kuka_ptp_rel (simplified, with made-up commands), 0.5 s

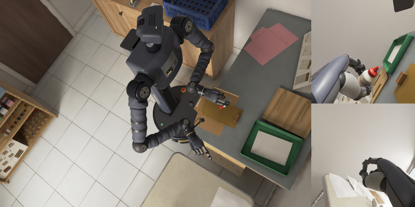R joints 23 49 -75 111 -48 -94 110, 486 -304 893, 64 -38 -67, 57 -34 74, 0, tips 33 78 94, 29 110 121, 6 40 64, -10 38 59, -22 37 55. L joints 16 19 -77 114 -64 -85 54, 440 33 939, 73 34 -59, -68 32 -66, 33, tips 15 -21 124, 23 -68 126, 6 -69 126, -10 -43 56, -22 -42 51. Torso joints 771. Base. Camera 717 -478 2454, -40 18 -90, 81 53 -25

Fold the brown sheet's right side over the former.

R: PTP_REL {A1 0.03, A2 0.02, A3 0.03, A4 0.08, A5 0.04, A6 -0.02, A7 -0.09}
L: PTP_REL {A1 0.21, A2 -1.12, A3 14.10, A4 -4.85, A5 4.15, A6 4.52, A7 32.05}
L: GRIP(17.9)
